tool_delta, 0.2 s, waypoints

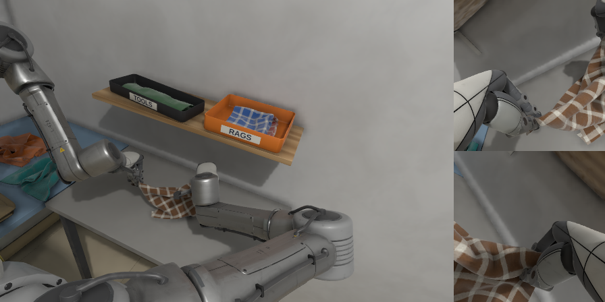R 9 634 689, 16 91 39, -12 -37 92, 0, tips 17 43 134, 25 55 136, 6 51 135, -11 51 132. L -225 610 648, 5 99 11, -14 12 -98, 0, tips 17 -43 135, 27 -52 135, 7 -53 137, -12 -51 132. Base. Camera 752, 7 57 82, 99 -13 0

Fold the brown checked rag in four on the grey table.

R505509516500500500500t502522491i497486494m500493496r500500500 L496488515503501500500t503475490i494512494m498510495
